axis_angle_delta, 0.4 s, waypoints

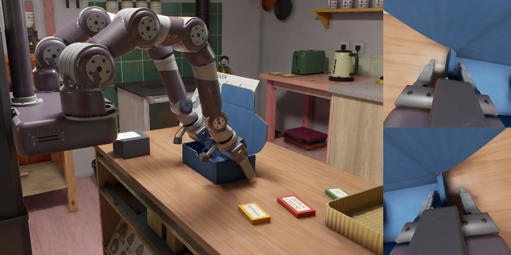R 569 -113 24, 51 -1 -86, -2 -100 -1, 59. L 579 115 25, 51 -3 -86, -4 -100 1, 59. Base. Camera -184 -1110 516, 47 84 -26, 87 -49 -1

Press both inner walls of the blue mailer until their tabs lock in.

right position: -2.2 0.1 5.0; rotation: -0.13 -0.97 0.21 2.7; gripper: 7.8
left position: 0.0 0.0 5.0; rotation: 0.02 -1.00 0.05 2.4; gripper: 9.4
base: 0.0 0.0 0.0
